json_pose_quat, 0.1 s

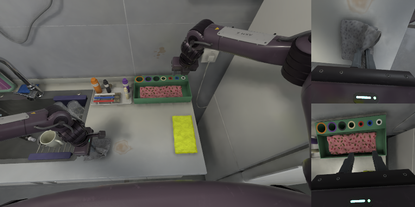R 671 -150 227, 35 7 -93, 1 -100 -7, 45. L 360 285 66, 1 0 -100, -100 -1 -1, 8. Base. Camera 128 -2 767, 56 -3 -83, -5 -100 0
{"right": {"position": [0.671, -0.150, 0.227], "rotation": [0.034, -0.983, 0.001, -0.178], "gripper": 0.045}, "left": {"position": [0.360, 0.285, 0.066], "rotation": [0.005, -0.710, 0.704, -0.004], "gripper": 0.008}, "base": [0.000, 0.000, 0.000]}

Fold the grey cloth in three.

{"right": {"rotation": [0.035, -0.983, 0.001, -0.178]}, "left": {"position": [0.371, 0.283, 0.097], "rotation": [0.017, -0.710, 0.704, -0.016], "gripper": 0.006}}
